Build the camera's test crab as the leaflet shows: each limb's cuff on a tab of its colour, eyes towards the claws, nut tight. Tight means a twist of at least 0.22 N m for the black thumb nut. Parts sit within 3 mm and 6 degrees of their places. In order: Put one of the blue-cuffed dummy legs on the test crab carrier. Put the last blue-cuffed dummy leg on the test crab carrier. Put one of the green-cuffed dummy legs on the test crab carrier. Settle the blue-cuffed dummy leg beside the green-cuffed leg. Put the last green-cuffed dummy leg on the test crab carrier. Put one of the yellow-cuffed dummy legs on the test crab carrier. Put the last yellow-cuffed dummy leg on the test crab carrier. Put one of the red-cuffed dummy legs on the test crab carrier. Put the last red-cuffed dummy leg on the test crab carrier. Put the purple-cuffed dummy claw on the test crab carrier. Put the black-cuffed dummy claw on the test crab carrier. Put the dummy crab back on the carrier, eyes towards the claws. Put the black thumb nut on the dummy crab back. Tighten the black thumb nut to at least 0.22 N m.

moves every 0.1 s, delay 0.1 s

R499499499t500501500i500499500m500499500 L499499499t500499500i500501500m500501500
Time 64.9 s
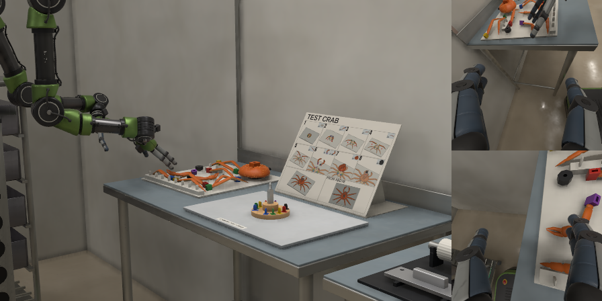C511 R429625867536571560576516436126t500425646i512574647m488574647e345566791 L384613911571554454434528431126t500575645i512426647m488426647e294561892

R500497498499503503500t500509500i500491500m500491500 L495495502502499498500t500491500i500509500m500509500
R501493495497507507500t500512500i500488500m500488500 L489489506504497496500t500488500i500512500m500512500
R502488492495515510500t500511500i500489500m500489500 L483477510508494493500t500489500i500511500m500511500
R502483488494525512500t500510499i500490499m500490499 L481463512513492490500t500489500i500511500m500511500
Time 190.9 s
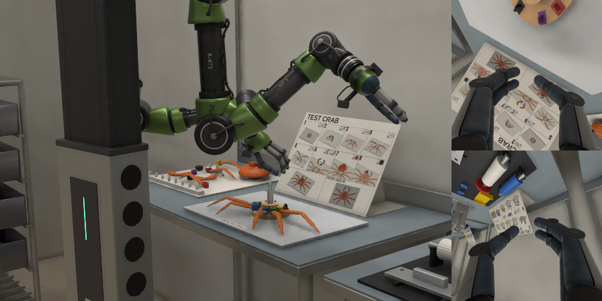C511 R599554627571571494501506600025t500479645i512520647m488521647e490566653 L537610742563578504437548560023t500521645i512481647m488480647e427565731

L493499538474458492500
L493499538473459493500
L493499537472459493500
L494499537471459493500
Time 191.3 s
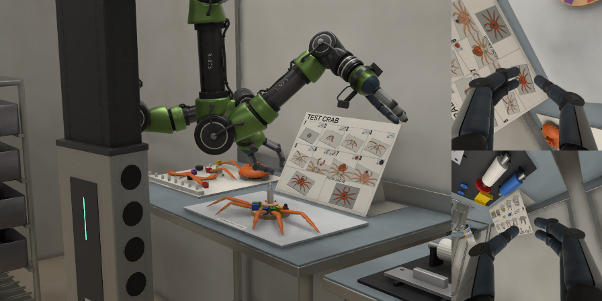C511 R599554627571571494501506600025t500479645i512520647m488521647e490566653 L534610755566574513425566508023t500521645i512481647m488480647e426565733

L494499537471459493500
L494499537471459492500
L493500537472460491500
L493500536472460490500
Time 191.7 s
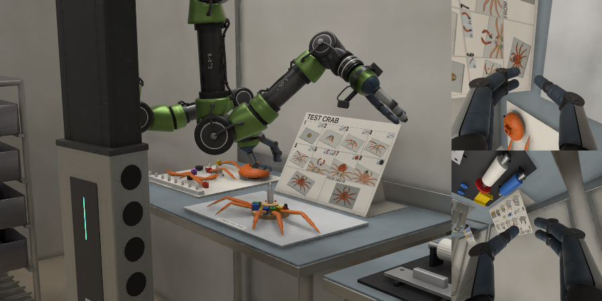C511 R599554627571571494501506600025t500479645i512520647m488521647e490566653 L533609768565573519441565452023t500521645i512481647m488480647e426565736

L493500536472460490500
L493499537472460489500
L494499537472460489500
L494499537472460490500
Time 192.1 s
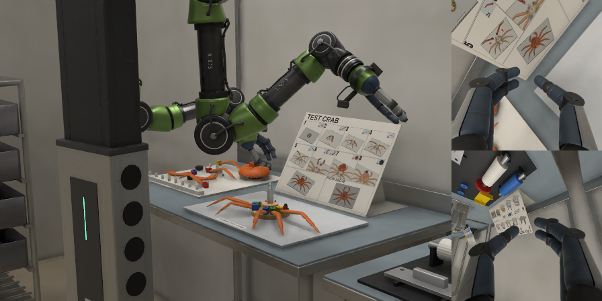C511 R599554627571571494501506600025t500479645i512520647m488521647e490566653 L531610780563573526480547414023t500521645i512481647m488480647e424565738

L494499538472459491500
L494499538471459493500
L494499538471459494500
L494498538472459496500
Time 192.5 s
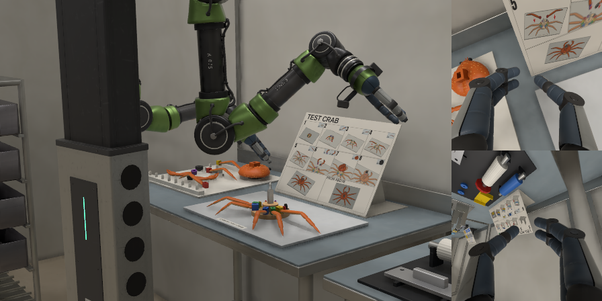C511 R599554627571571494501506600025t500479645i512520647m488521647e490566653 L529610793557577529527516405023t500521645i512481647m488480647e424565740

L494499539472459497500
L494498539473459499500
L495499540473458500500
L494498541474457501500
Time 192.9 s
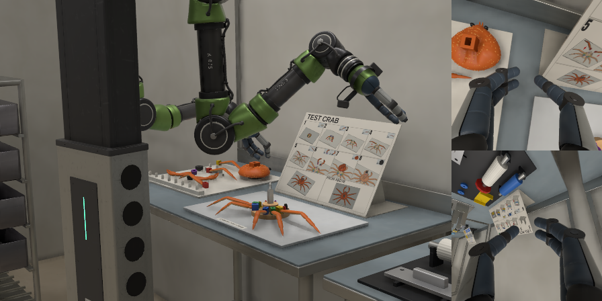C511 R599554627571571494501506600025t500479645i512520647m488521647e490566653 L527610806545585527568487428023t500521645i512481647m488480647e426564744

L494498542475457502500
L494498543476457503500
L495498545477456504500
L494499547479456505500
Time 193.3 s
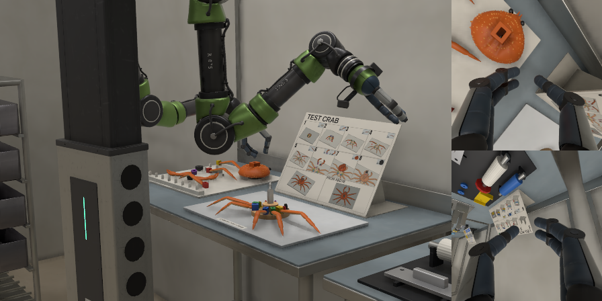C511 R599554627571571494501506600025t500479645i512520647m488521647e490566653 L525610820531593520594474476023t500521645i512481647m488480647e430562750

L494498550481456505500
L493498551483458504500
L493498550486461503500
L493498544490467502500
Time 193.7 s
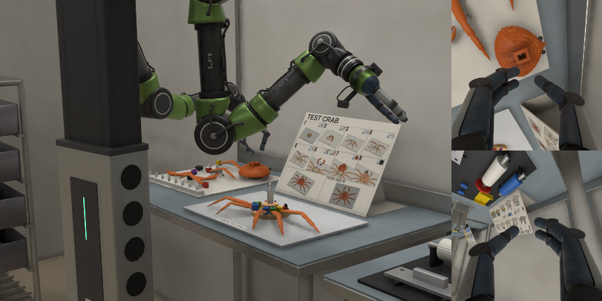C511 R599554627571571494501506600025t500479645i512520647m488521647e489566654 L523610837518598510594480529023t500521645i512481647m488480647e438558760

L494498536494474501500
L496498522497484500500
L497499511
hold
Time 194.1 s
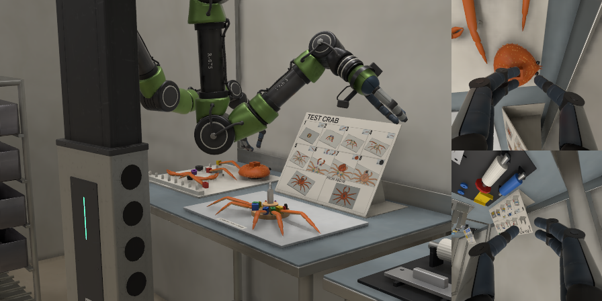C511 R599554627571571494501506600025t500479645i512520647m488521647e489566653 L521610848515599506582484555023t500521645i512481647m488480647e443553768

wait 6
L499499499
hold
hold
B501503500
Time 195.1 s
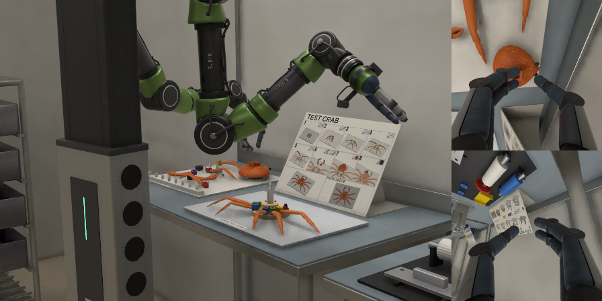C511 R599554627571571494501506600025t500479645i512520647m488521647e489566653 L521610849515599507581484556023t500521645i512481647m488480647e443553769

B503512500
L499500500 B506526499
B509540499
B511551499
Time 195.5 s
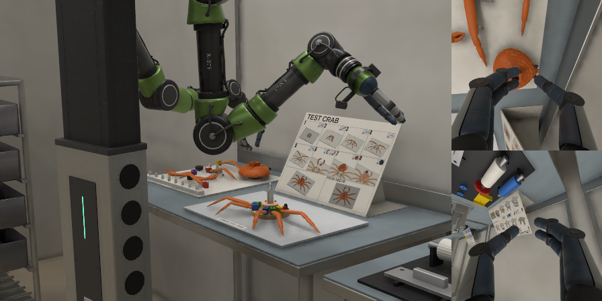C511 R597555630570571495502506600025t500479645i512520647m488521647e487566658 L520609851514599507581484556023t500521645i512481647m488480647e440553773

B512558500
B513561500
B513559499
B511554499
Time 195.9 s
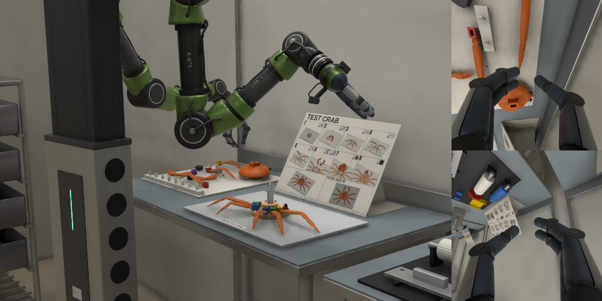C511 R582554652571570494502507600025t500479645i512520647m488521647e474566678 L505610873515599507581484556023t500521645i512481647m488480647e427552793

B509545499
B507533500
B504518500
hold
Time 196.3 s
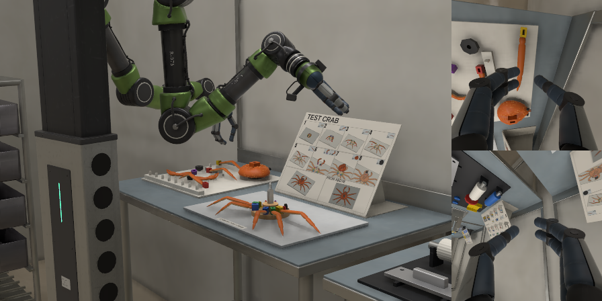C511 R571553668571570494502507600025t500479645i512520647m488521647e463566694 L495610890515599506581484556023t500521645i512481647m488480647e417553809

hold
hold
hold
hold
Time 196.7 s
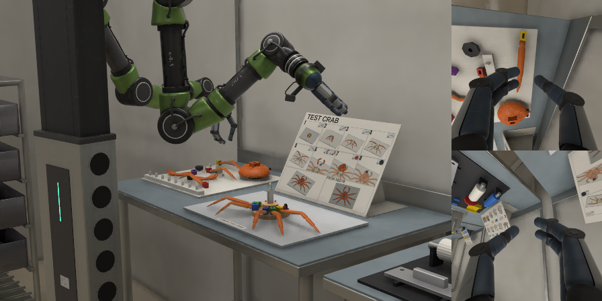C511 R572554668571571494502506600025t500479645i512520647m488521647e462566695 L495609890515599507582484556023t500521645i512481647m488480647e416553810

hold
hold
hold
hold
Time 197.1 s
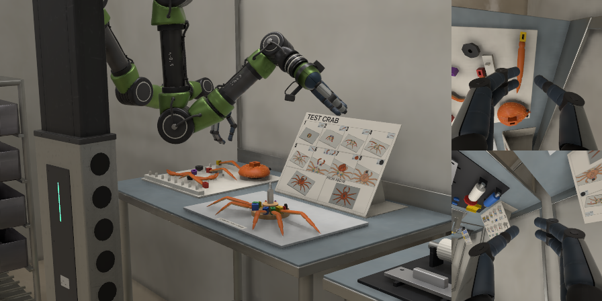C511 R571554669571571494502507600025t500479645i512520647m488521647e462566695 L495610891515599507581484556023t500521645i512481647m488480647e416553811

hold
hold
hold
hold
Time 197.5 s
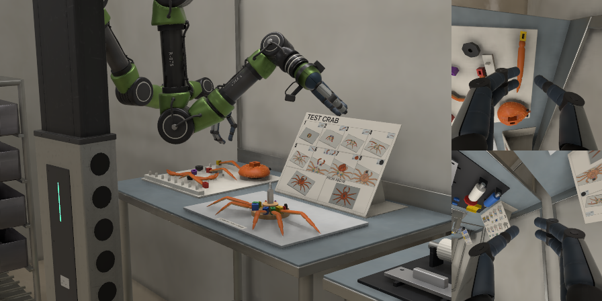C511 R571554669571571494502506600025t500479645i512520647m488521647e462566695 L495610890515599507581484556023t500521645i512481647m488480647e416553811

L494506501
L491513501
L490524500500499500500
L493531500
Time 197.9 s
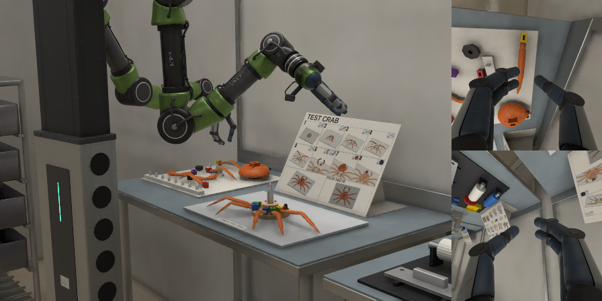C511 R571554669571571494502506600025t500479645i512520647m488521647e462566695 L494611891515599507581484556023t500521645i512481647m488480647e415553811

L497531500
L500526501
L500516500
hold
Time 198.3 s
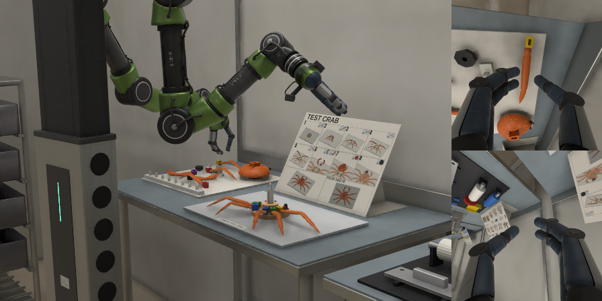C511 R571554669571571494502506600025t500479645i512520647m488521647e462566695 L492621891515599507581484556023t500521645i512481647m488480647e416552812

hold
hold
hold
hold
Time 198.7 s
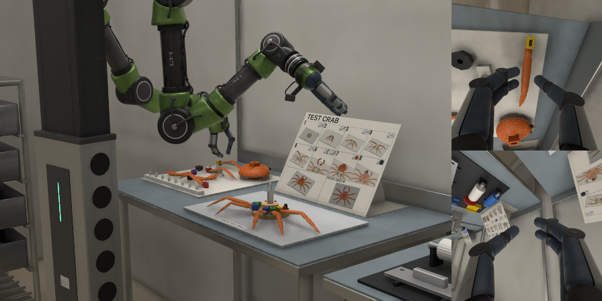C511 R571554669571571494502506600025t500479645i512520647m488521647e462566695 L492623891515599507581484556023t500521645i512481647m488480647e416552812

hold
hold
L499499501
hold
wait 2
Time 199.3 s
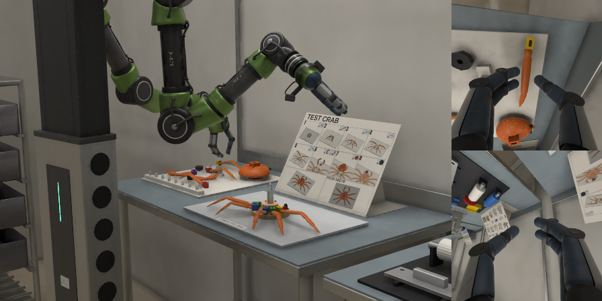C511 R571554669571571494502506600025t500479645i512520647m488521647e462566695 L492623891515599507581484556023t500521645i512481647m488480647e416552812

L500504499500500501500
L502510499
L503516499
L503518500500500501500
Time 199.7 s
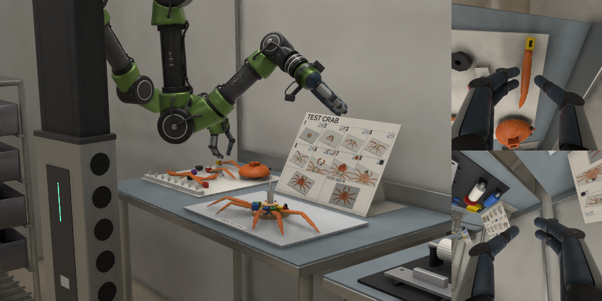C511 R571554669571571494502506600025t500479645i512520647m488521647e462566695 L493625891514599507581485556023t500521645i512481647m488480647e417551813

L502518500
L501515500
L500509500
hold
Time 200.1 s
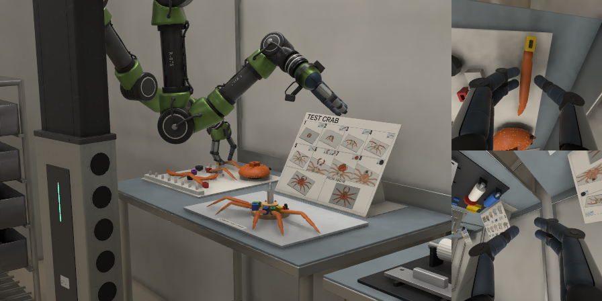C511 R571554669571571494502506600025t500479645i512520647m488521647e462566695 L494631891513599507581486556023t500521645i512481647m488480647e420549815

hold
Lt500496500i500504500m500504500
Lt500495500i500505500m500505500
Li500505500m500505500
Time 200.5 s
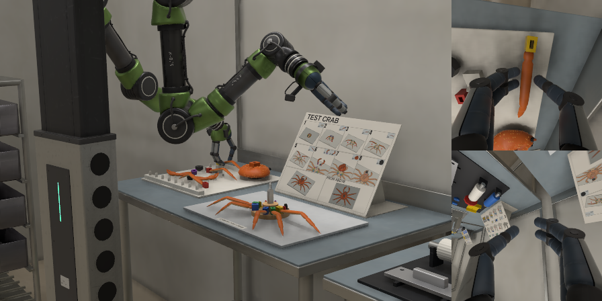C511 R571554669571571494502506600025t500479645i512520647m488521647e462566695 L494632891513599507581485556020t500519645i512482647m488482647e420548816

Lt500495500i500505500m500505500
Lt500500501i500505500m500506500
Lt500497499i500503499m500503499
Lt500488495i500508496m500509496
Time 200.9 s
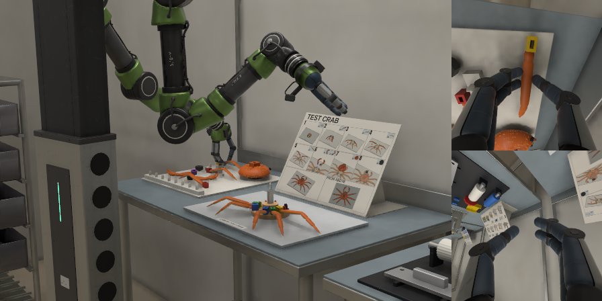C511 R571554669571571494502506600025t500479645i512520647m488521647e462566695 L494632891513599507581485556014t500517646i512486647m488486647e420548816

Lt500480490i500513494m500513494
Lt500479489i500515493m500515493
Lt500480491i500516493m500516493
Lt500482492i500517493m500517493
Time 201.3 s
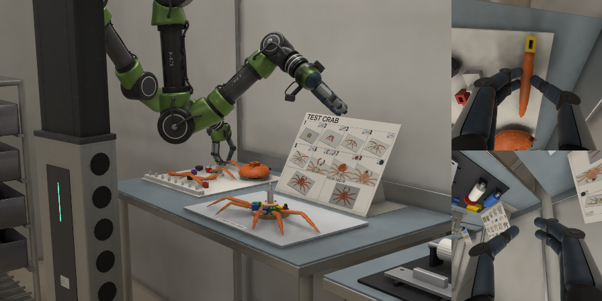C511 R571554669571571494502506600025t500479645i512520647m488521647e462566695 L494632891513599507581485556010t500513644i512486646m488486647e420548816

hold
hold
L499488499
L499476498
L500459493502504499500
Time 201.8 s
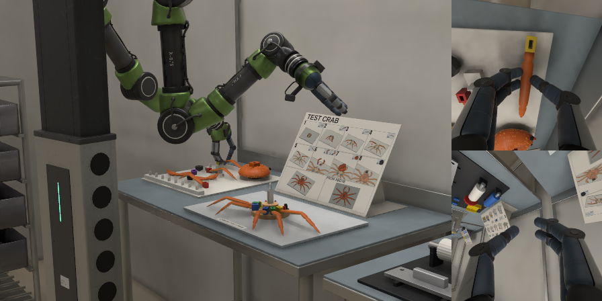C511 R571554669571571494502506600025t500479645i512520647m488521647e462566695 L494630891513599507581485556010t500513644i512486646m488486647e420549815

L500449483504509499500
L502445468508516496500
L503449452513522494500
L504460439518527490500
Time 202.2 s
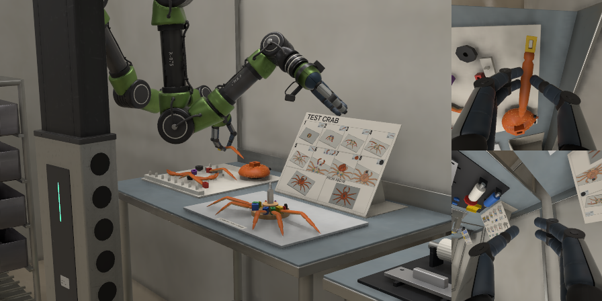C511 R571554669571571494502506600025t500479645i512520647m488521647e462566695 L495614885516598511587480546010t500513644i512486646m488486647e414554808

L504471433522530488500
L504482431524531487500
L505489431525532488500
L505494432524533489500
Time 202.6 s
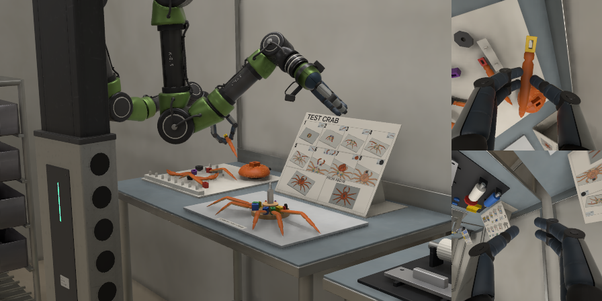C511 R571554669571571494502506600025t500479645i512520647m488521647e462566695 L497605864535590527592462508010t500513644i512486646m488486647e401563790

L505497433524533490500
L505499432523534493500t500483493i500518492m500518492
L506500431522536496500
L507500430521537500500
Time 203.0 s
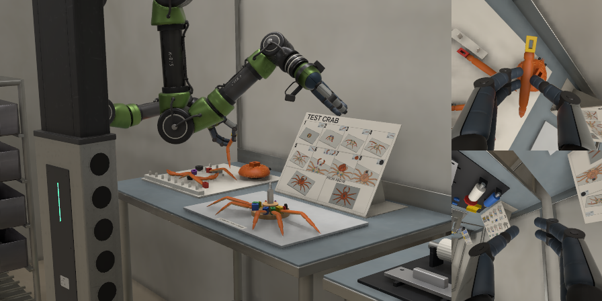C511 R571554669571571494502506600025t500479645i512520647m488521647e462566695 L500603842554578533583458463010t500514644i512486646m488486647e388566777

L507500429519538504500
L507501429518538507500
L507500430518539508500
L507501430518539508500
